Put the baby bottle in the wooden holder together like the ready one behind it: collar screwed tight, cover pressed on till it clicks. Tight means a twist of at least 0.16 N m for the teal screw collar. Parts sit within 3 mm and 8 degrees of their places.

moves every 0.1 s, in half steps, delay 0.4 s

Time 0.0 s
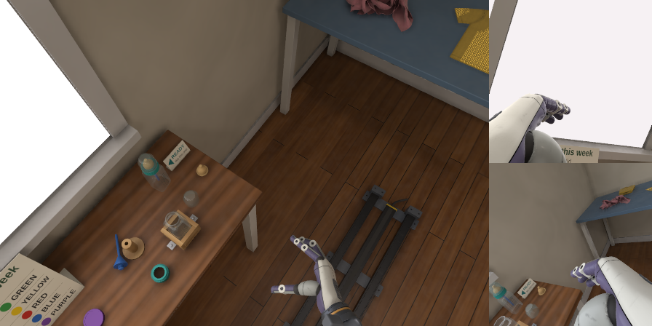C564 R513699285421548537542500591096t515488623i521606624m504606625r487607622l472604602e568742200 L352675208530536588581539457096t515512623i521394624m504394625r487393622l472396602e369741115

hold
B500498500
B500494500
B500488500
B500481500
B500474500
B500468500
B500463500
B500458499
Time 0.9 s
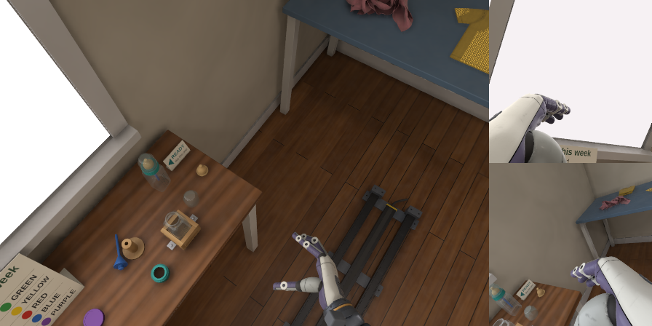C564 R515698287421548538542499591096t515488623i521606624m504606625r487607622l472604602e569742202 L353675210530536588581539457096t515512623i521394624m504394625r487393622l472396602e370741117

B500453499
B500448500
B500443500
B500439500
B500435499
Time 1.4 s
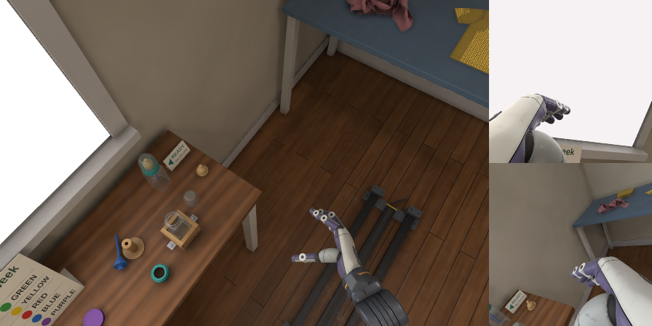C564 R527698303421548538543499590096t515488623i521606624m504606625r487607622l472604602e580742217 L365675226530536588581539457096t515512623i521394624m504394625r487393622l472396602e381741132

B500433499
B500431500
B500429500
B500427500
B500426499
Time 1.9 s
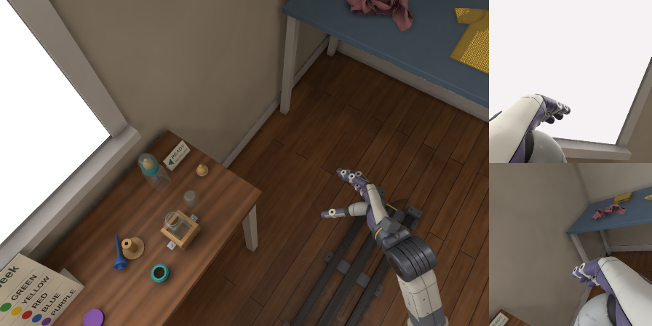C564 R546698329421548538543499590096t515488623i521606624m504606625r487607622l472604602e598742242 L384675253530536588581539457096t515512623i521394624m504394625r487393622l472396602e399741157

B501427499
B501427500
B500428500
B500429500
B500431499
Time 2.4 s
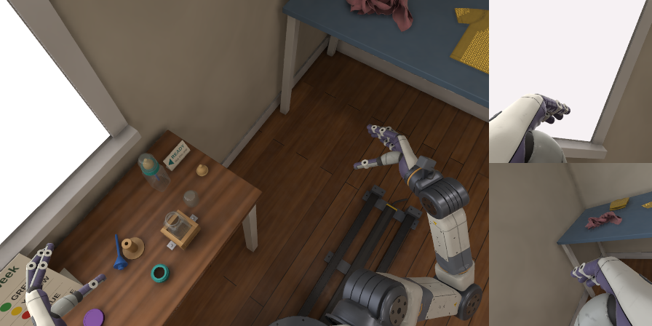C564 R570699361421548538543500590096t515488623i521606624m504606625r487607622l472604602e622742273 L408675285530536588581539457096t515512623i521394624m504394625r487393622l472396602e422741189

B500434499
B500437500
B501440500
B501445500
B500449499
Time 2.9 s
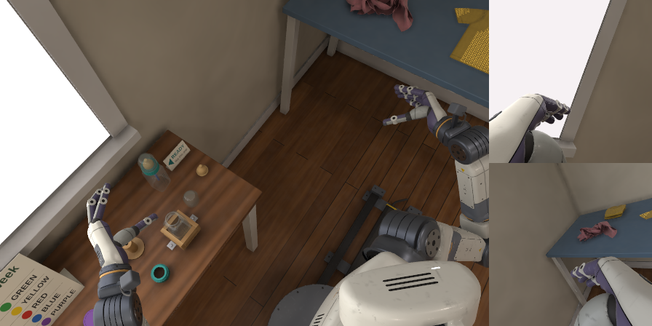C564 R593699392421548538543500590096t515488623i521606624m504606625r487607622l472604602e645742304 L431675316530536588581539456096t515512623i521394624m504394625r487393622l472396602e445741221

B500453499
B500458500
B500464500
B500470500
B500475500
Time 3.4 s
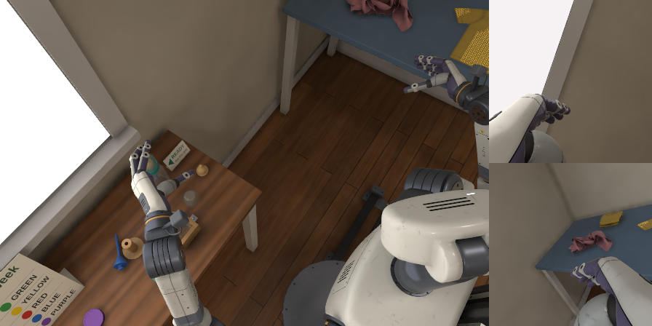C564 R611699417421548538543500590096t515488623i521606624m504606625r487607622l472604602e663742330 L449675341530536588581539456096t515512623i521394624m504394625r487393622l472396602e464741246

B501481500
B500488500
B499494500
hold
hold
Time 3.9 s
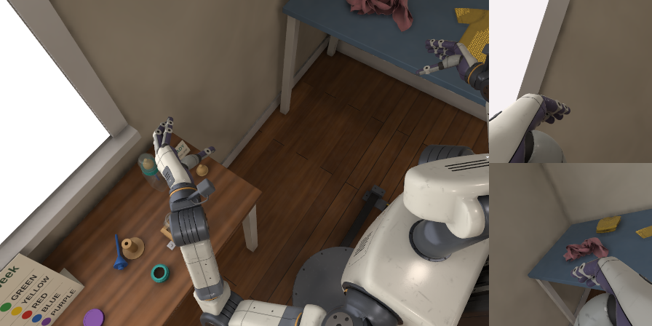C564 R621699431421548538543500590096t515488623i521606624m504606625r487607622l472604602e675742345 L459675355530536588581539456096t515512623i521394624m504394625r487393622l472396602e475741261

hold
hold
hold
hold
hold
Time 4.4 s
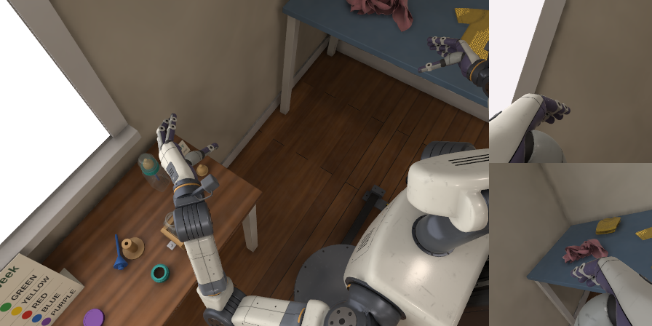C564 R622698432421548538543499590096t515488623i521606624m504606625r487607622l472604602e677742347 L460675356530536588581539456096t515512623i521394624m504394625r487393622l472396602e477741264

hold
Lm500503500
Li498500500m500520498r500513502l500503502
Li496500500m500547483r501546492l502524507
Li495500500m502555459r502561468l506556494
Lm503539454r502549450l507561465
Li498500500m502515468r502521458l504538454
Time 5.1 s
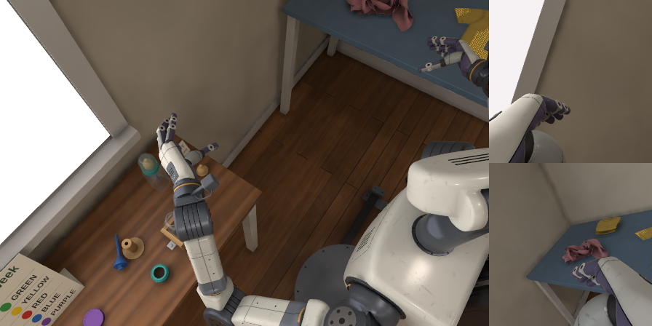C564 R622699432421548538543500590096t515488623i521606624m504606625r487607622l472604602e677742347 L460675357530536588581539456096t515512623i521394624m504394625r487393622l472396602e477741264

Ll501509465
Lm500500496l500499488
Lt500498501i500502501r500500494l501499495
L492510488498496498500t500488501i500511501m500500499
L479526475496492496500
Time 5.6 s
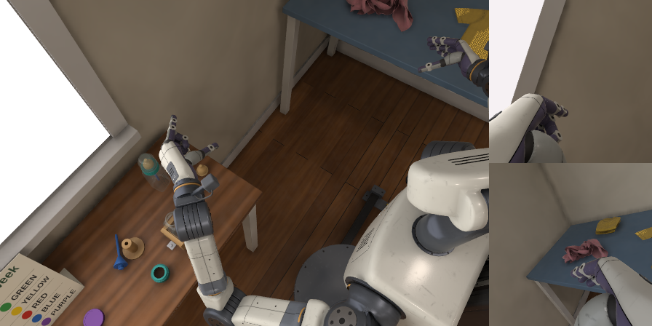C564 R622699432421548538543500590096t515488623i521606624m504606625r487607622l472604602e677742347 L460675357530536588581539456071t515512623i516396624m506456578r490460576l479463575e477741264

L462544455492486492500t500487501i500513501
L452556442490482488500i500513500
L446564434488478486500t500495499
L444568432485476485500t500491500i500504500
L442568432485476485500t500499500i500502500
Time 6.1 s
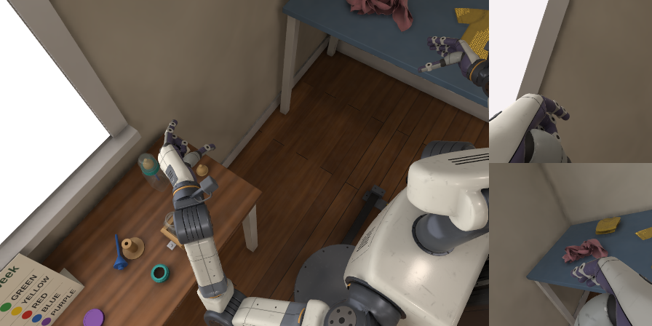C564 R623699432421548538543500590096t515488623i521606624m504606625r487607622l472604602e677742347 L459677354528537588583537458058t515504625i516405625m506456574r490460566l479461560e477742262

L442568432485476485500t500488500i500514499m500500498r500499498l500499498
L442568432486478487500t500499500i500502500m500501500r500499500l500499500
L442568432486476487500t500499499m500500501
L442570432485476485500t500501499m500500501r500500501l500500501
L442570432485476485500
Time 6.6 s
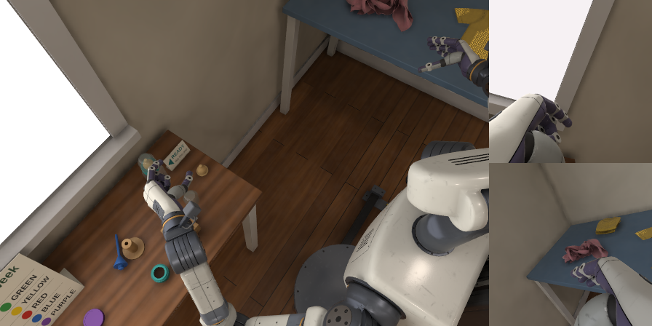C564 R623699432421548538543500590096t515488623i521606624m504606625r487607622l472604602e677742347 L445693339517544588593523471040t515492625i516416626m506456574r490460566l479461560e481747247

L442568432486476487500
L442568432486476487500
L442568432485476485500
L442568432487476484500
L442568434486476487500
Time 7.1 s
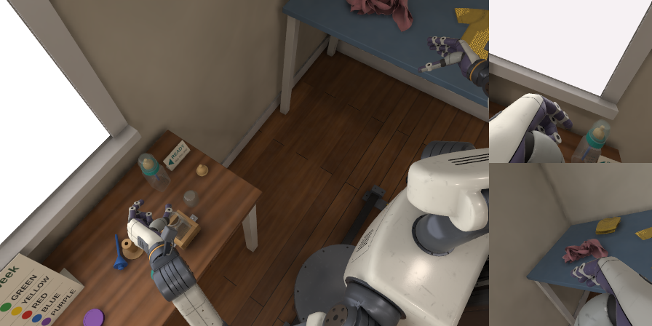C564 R623699432421548538543500590096t515488623i521606624m504606625r487607622l472604602e677742347 L430710322505553585599509488036t515488624i516419626m506456574r490460566l478460560e486750234

L442568434486476487500
L440568434486476487500
L440568432485476485500
L442568436485476485500
L444570442486476487500
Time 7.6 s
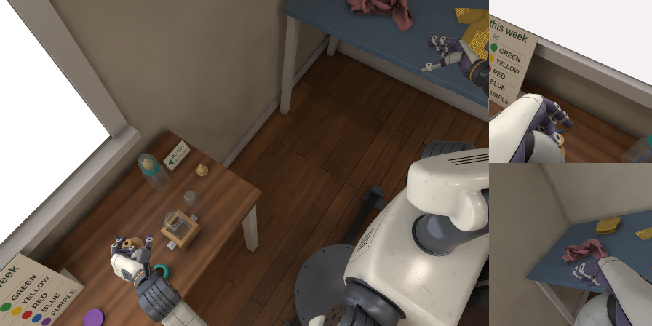C564 R622699432421548538543500590096t515488623i521606624m504606625r487607622l472604602e677742347 L415728305496562578600496508035t515488624i516419626m506456574r490460566l478461560e490751226

L455566462488480488500
L465556485490484490500
L482536501494490494500
L492516504
hold
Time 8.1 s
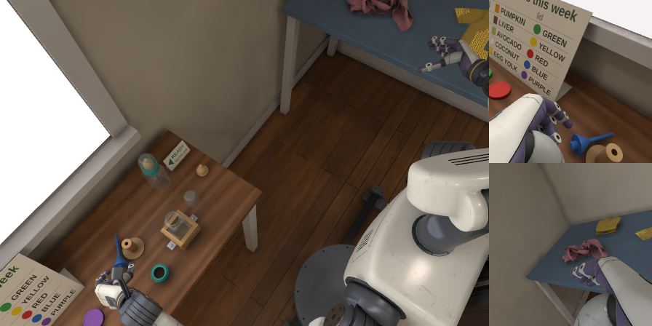C564 R622699432421548538543499590096t515488623i521606624m504606625r487607622l472604602e677742347 L400745288490572569595486529035t515488624i516419626m506456574r490460566l478461560e489749223

hold
hold
L498514512
L497528522t500498500
L495534528t500494500i500505500m500500499r500500499l501500499
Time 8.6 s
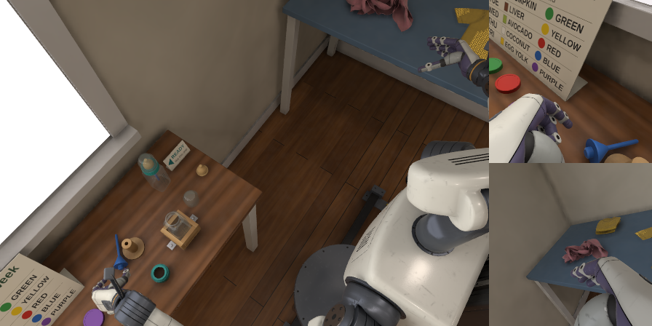C564 R622699432421548538543500590096t515488623i521606624m504606625r487607622l472604602e677742347 L395753286488575565591483537035t515488624i516419626m506456574r490460566l478461560e488749226

L495530526t500497500i500503500m500501500r500501500l500501500
L495528524500498500500t500496500i500504500m500500499r500500499l500500499
L497526520t500501500i500499500m500500501r500500501l500500501
L497522520
L497520518
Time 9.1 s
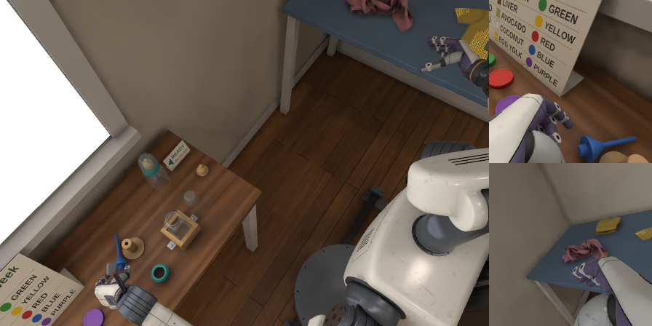C564 R622699432421548538543500590096t515488623i521606624m504606625r487607622l472604602e677742347 L394758291488576564591483537031t515485624i516421626m506456574r490460566l479461559e489751228

L498512512
hold
hold
Lt500495500i500505500
hold
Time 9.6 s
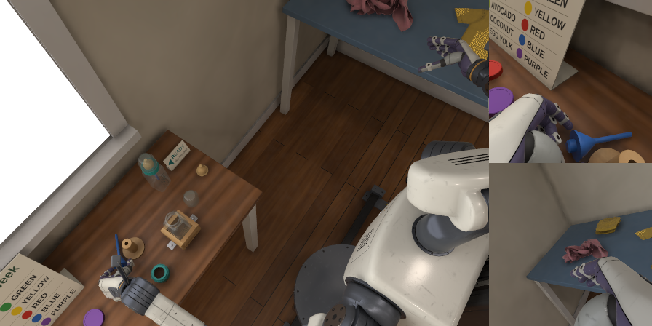C564 R622699432421548538543500590096t515488623i521606624m504606625r487607622l472604602e677742347 L393764296488576564591483537031t515485624i516421626m506457575r490460566l479461560e489752233

Li500505500
Lt500496500i500505500
Li500505500
Lt500501500i500501500
Lt500497500i500504499m500500498r500500498l500500499
Lm500500497r500500497l500500497
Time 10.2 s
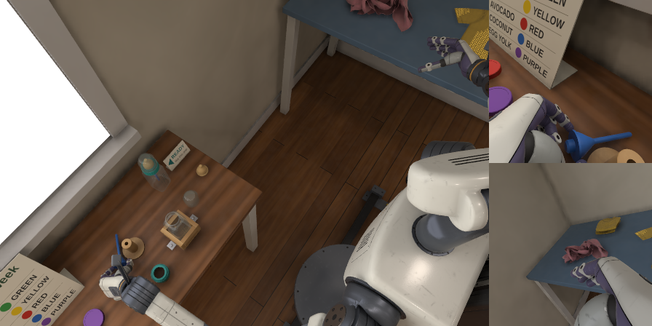C564 R622699432421548538543500590096t515488623i521606624m504606625r487607622l472604602e677742347 L393764296488576564591483537025t515481624i516426626m506457575r490460567l479461560e489753233

Lt500495499i500505499m500500497
Lt500495499m500500497r500500497l501500497
Lm500500497l501499498
Lr500499498
hold
hold
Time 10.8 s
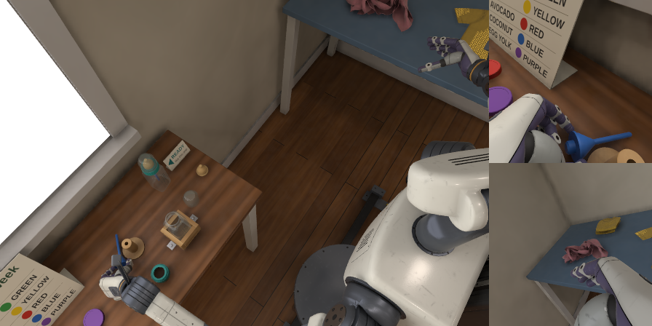C564 R622699432421548538543500590096t515488623i521606624m504606625r487607622l472604602e677742347 L393764296488576564591483537023t515480624i515428625m506456572r490460564l478461558e489753233

L492474496494506502500
L486444492488510504500
L480410489482516507500
L480396491478520509500
L488392494474524511500
L502404504472526511500
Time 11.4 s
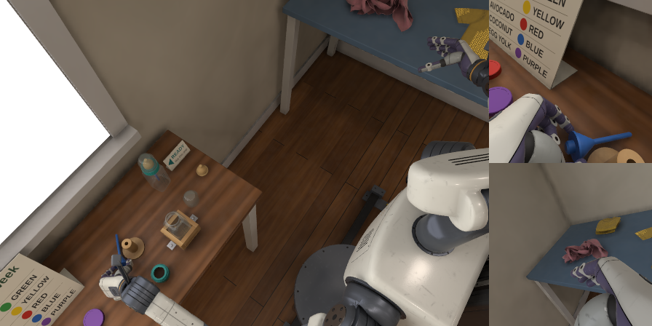C564 R622699432421548538543500590096t515488623i521606624m504606625r487607622l472604602e677742347 L393763296488576564592484537023t515480624i515428625m506456569r490459562l479460556e489752233

L516420513470526513500
L529436523470528513500
L537448527470528513500
L543454531470528513500
L545460532470526513500
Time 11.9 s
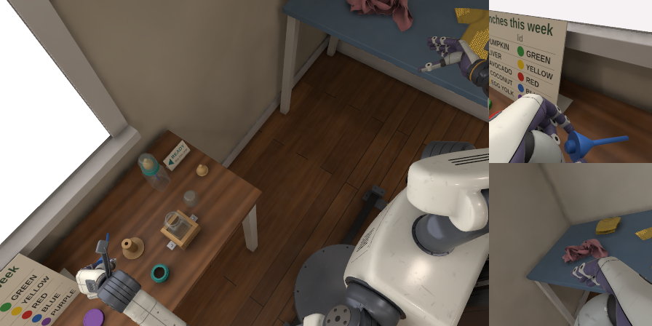C564 R622699432421548538543499590096t515488623i521606624m504606625r487607622l472604602e677742347 L390740294491586550598497522023t515480624i515428625m506456569r490459562l479460556e477739232

L545462532470526513500e482472503
L545462532470528513500
L547460532470528513500
L547462532472528511500
L547462532470526511500
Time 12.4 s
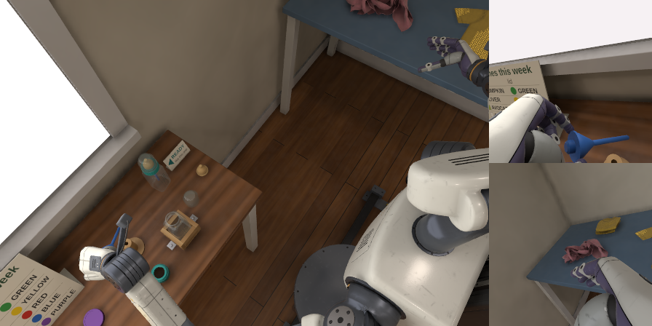C564 R622699432421548538543499590096t515488623i521606624m504606625r487607622l472604602e677742347 L399727299490595528599512498023t515480624i515428625m506457569r490459562l479460556e472732232

L547462532470526513500
L547462532470528513500
L547462532470528511500
L547462532470528511500
L549462532470528513500
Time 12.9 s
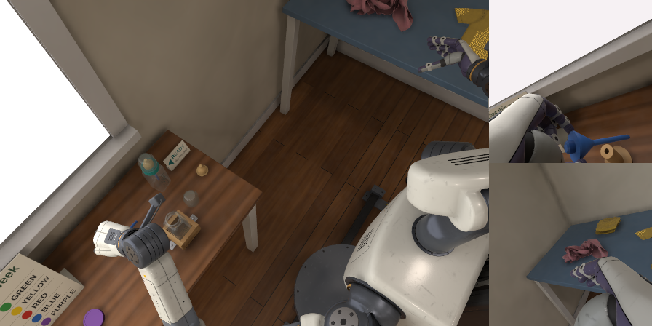C564 R622699432421548538543499590096t515488623i521606624m504606625r487607622l472604602e677742348 L410717306483598506594518471023t515480624i515428625m506457569r490459562l479460556e467725235

L549464532470526513500
L549466530470526513500
L547468530470526513500
L545472530470528511500
L545478528470528511500
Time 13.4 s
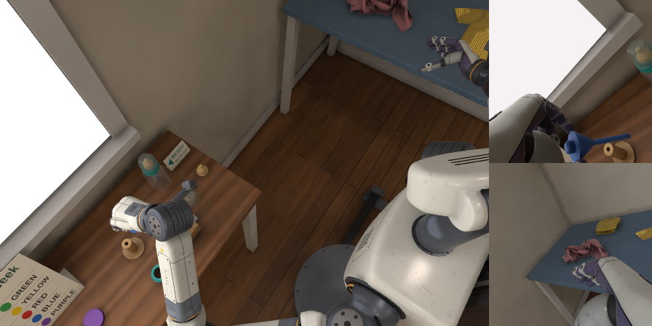C564 R622699432421548538543499590096t515488623i521606624m504606625r487607622l472604602e677742348 L422708313471595487582518445023t515480624i515428625m506457569r490459562l479460556e463718242

L541488525472526511500
L535500521472526513500
L525518515476522511500
L514530510482516507500
L506524504490508502500
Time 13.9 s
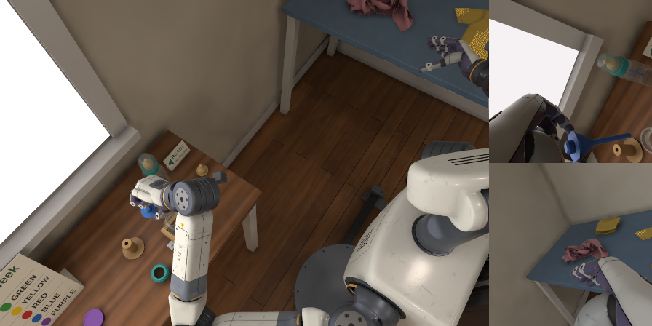C564 R622699432421548538543499590096t515488623i521606624m504606625r487607622l472604602e677742348 L433700320455585472565509425023t515480624i515428625m506457569r490459562l479460556e461710251

L500512500
hold
hold
hold
L500524502502500500500
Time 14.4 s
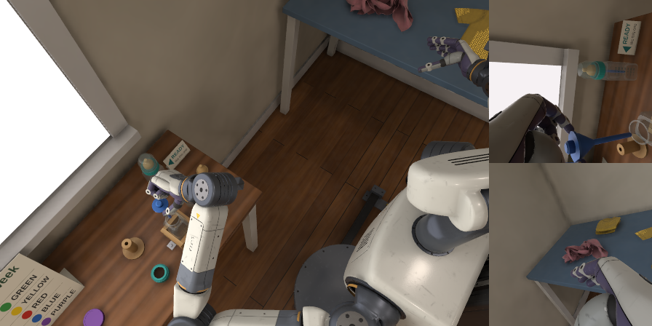C564 R622699432421548538543500590096t515488623i521606624m504606625r487607622l472604602e677742348 L438703323444576466552499414023t515480624i515428625m506457569r490459562l479460556e461710252

L502552504
L502578502
L500590500e515542467
L500594500e515538465
L500584500
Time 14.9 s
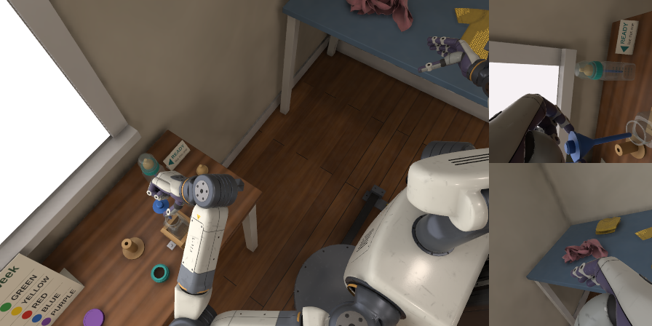C564 R623699432421548538543500590096t515488623i521606624m504606625r487607622l472604602e677742348 L438706324444576466552500414023t515480624i515428625m506457569r490459562l479460556e461711252

L500564500
L502544502
L502530502
L500524500
hold
